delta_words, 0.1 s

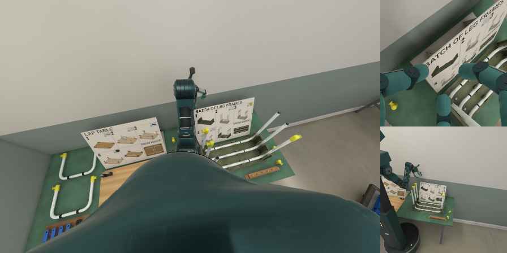R 34 502 445, 41 85 33, 61 1 -79, 42, tips 0 -29 152, 26 15 153, -25 15 152. Base. Camera 899, 0 87 49, 100 0 0

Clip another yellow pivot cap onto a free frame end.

R left 30 down 47 near 13 tipnear 4 ccw 12 tipleft 5 open 1i500500500m500500500 B500500500
